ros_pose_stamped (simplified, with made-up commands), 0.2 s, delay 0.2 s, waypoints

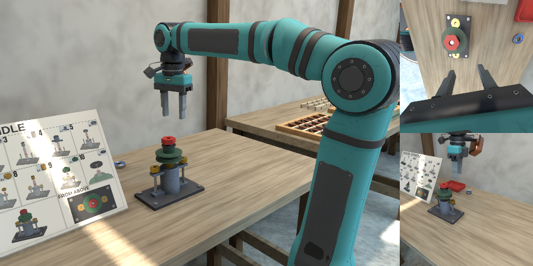R 530 73 240, 0 0 -100, 91 42 0, 52. Base. Camera -325 541 489, 80 -52 -31, -55 -84 0
pose: {position: {x: 0.5302, y: 0.0733, z: 0.2402}, orientation: {x: 0.540, y: 0.842, z: -0.001, w: 0.001}}
gripper: {position: 0.0522}
base: {forward: 0.0000, left: 0.0000, turn_left: 0.000}

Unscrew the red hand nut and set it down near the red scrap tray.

pose: {position: {x: 0.4855, y: 0.1243, z: 0.2307}, orientation: {x: 0.809, y: 0.587, z: -0.002, w: 0.001}}
base: {forward: -0.0005, left: 0.0005, turn_left: 0.000}
